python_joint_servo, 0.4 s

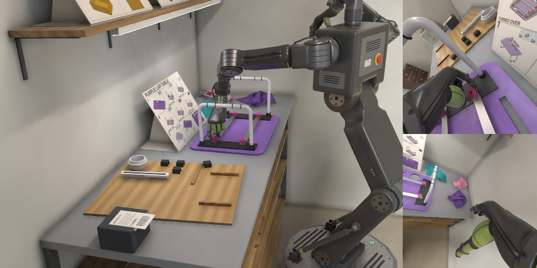R joints 51 79 -7 129 -94 103 -139, 353 -345 410, -1 0 -100, 100 -1 -1, 96, tips 15 -12 123, 21 106 124, 4 106 125, -13 107 122, -28 104 102. L joints 85 28 -123 71 85 -90 163, 486 304 43, 0 0 -100, 45 -89 0, 4, tips 1 -33 124, 28 -59 126, 7 -45 69, -10 -42 62, -21 -40 56. Torso joints 465. Base. Camera -748 1548 742, 68 -64 -36, -70 -71 -5
right.servo_j([0.895, 1.380, -0.120, 2.255, -1.632, 1.797, -2.425])
right.gripper.move(0.096)
right.move_thumb(0.015, -0.012, 0.123)
right.move_index(0.021, 0.106, 0.124)
right.move_middle(0.004, 0.106, 0.125)
right.move_ring(-0.013, 0.107, 0.122)
right.move_little(-0.028, 0.104, 0.102)
left.servo_j([1.480, 0.489, -2.150, 1.247, 1.488, -1.564, 2.852])
left.gripper.move(0.004)
left.move_thumb(0.001, -0.033, 0.124)
left.move_index(0.028, -0.059, 0.126)
left.move_middle(0.007, -0.045, 0.069)
left.move_ring(-0.010, -0.042, 0.062)
left.move_little(-0.021, -0.040, 0.056)
torso.move(0.465)
base.move(0.000, 0.000, 0.000)

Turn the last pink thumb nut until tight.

left.servo_j([1.479, 0.489, -2.151, 1.248, 1.487, -1.564, 2.852])
left.gripper.move(0.013)
left.move_thumb(0.004, -0.026, 0.124)
left.move_index(0.025, -0.068, 0.126)
left.move_middle(0.007, -0.045, 0.068)
left.move_ring(-0.010, -0.041, 0.061)
left.move_little(-0.021, -0.040, 0.055)
